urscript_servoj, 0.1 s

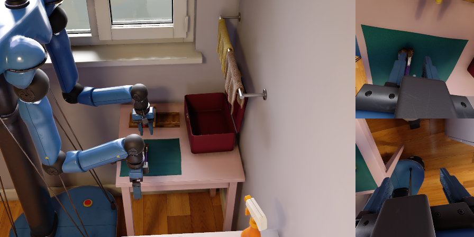R joints 4 -4 119 0 -115 -4, 394 -239 121, 0 0 -100, 0 -100 0, 94. L joints -18 -2 110 -1 -103 106, 425 110 84, 9 -2 -100, 100 -3 9, 34. Torso joints 672. Base. Camera 495 -1392 1468, 4 75 -66, 100 -5 0
servoj([0.0751, -0.0714, 2.0855, -0.0008, -2.0097, -0.0762]) # right
rq_move(0) # right
servoj([-0.3066, -0.0292, 1.9169, -0.0139, -1.7936, 1.8434]) # left
rq_move(162) # left
set_torso([0.672])
set_base([0.000, 0.000, 0.0000])

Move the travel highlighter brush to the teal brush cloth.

servoj([-0.1711, -0.0556, 1.9531, -0.0182, -1.7663, 1.6930]) # left
